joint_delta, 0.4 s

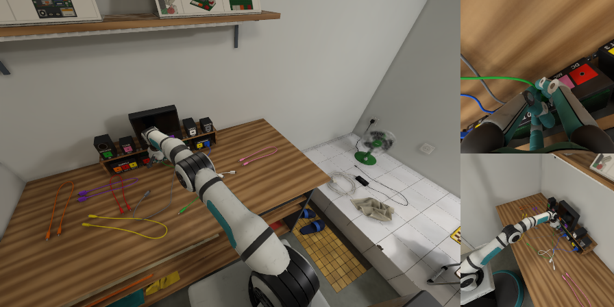R joints -17 72 36 -6 52 18, 862 220 42, 35 1 -94, 94 3 35, 24, tips 0 28 100, 8 -3 147, 10 12 147, -11 12 147, -10 0 147. Torso joints 631. Base. Camera 20 155 783, 67 -30 -68, -41 -91 0

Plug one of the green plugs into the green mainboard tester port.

R500499503500501500516t500500499i512495500m507510500r493510500l487496500 B500500500
